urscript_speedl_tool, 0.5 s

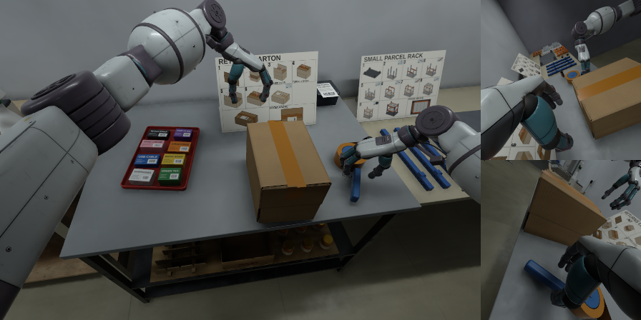R 402 625 499, 1 100 2, -96 0 28, 56, tips 21 20 153, 30 96 154, 6 96 154. L 29 451 677, 2 98 -21, -99 -2 -17, 74, tips 21 -11 153, 30 -105 154, 6 -106 155. Base. Head -8 49. Camera 756, 0 75 66, 100 0 0

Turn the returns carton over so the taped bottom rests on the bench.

speedl(in_tool([-0.001, 0.001, -0.064, 0.00, 0.00, 0.00]), a=5) # right
rq_move(135) # right
set_thumb([0.000, 0.000, 0.000]) # right
set_index([0.000, 0.000, 0.000]) # right
set_middle([0.000, 0.000, 0.000]) # right
speedl(in_tool([0.000, 0.000, 0.000, 0.00, 0.00, 0.00]), a=5) # left
rq_move(95) # left
set_thumb([0.000, 0.000, 0.000]) # left
set_index([0.000, 0.000, 0.000]) # left
set_middle([0.000, 0.000, 0.000]) # left
set_base([0.000, 0.000, 0.000])
set_head([0.00, 0.00])
